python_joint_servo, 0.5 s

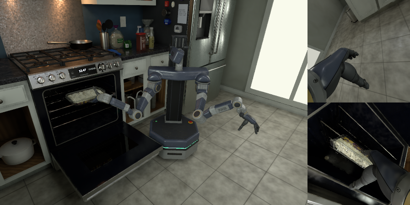R joints 43 53 15 76 -83 -87 -130, 180 -721 688, -66 -66 36, -26 -26 -93, 96, tips 14 -7 124, 24 127 113, 4 133 118, -15 128 113, -34 116 93. L joints -8 63 53 92 -64 -87 6, 469 495 540, 0 0 -100, -28 -96 0, 96, tips 15 12 123, 21 -106 124, 4 -106 125, -13 -107 122, -28 -104 102. Torso joints 99. Camera 1657 -189 1358, -89 -1 -45, -2 100 2
right.servo_j([0.756, 0.929, 0.261, 1.321, -1.440, -1.513, -2.266])
right.gripper.move(0.096)
right.move_thumb(0.014, -0.007, 0.124)
right.move_index(0.024, 0.127, 0.113)
right.move_middle(0.004, 0.133, 0.118)
right.move_ring(-0.015, 0.128, 0.113)
right.move_little(-0.034, 0.116, 0.093)
left.servo_j([-0.131, 1.107, 0.932, 1.611, -1.110, -1.515, 0.113])
left.gripper.move(0.096)
left.move_thumb(0.015, 0.012, 0.123)
left.move_index(0.021, -0.106, 0.124)
left.move_middle(0.004, -0.106, 0.125)
left.move_ring(-0.013, -0.107, 0.122)
left.move_little(-0.028, -0.104, 0.102)
torso.move(0.099)

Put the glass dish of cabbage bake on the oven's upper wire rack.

right.servo_j([0.892, 0.968, 0.299, 1.250, -1.381, -1.374, -2.285])
right.move_thumb(0.014, -0.006, 0.124)
right.move_middle(0.005, 0.129, 0.120)
right.move_ring(-0.016, 0.128, 0.113)
right.move_little(-0.034, 0.117, 0.093)
left.servo_j([-0.132, 1.108, 0.931, 1.611, -1.110, -1.516, 0.113])
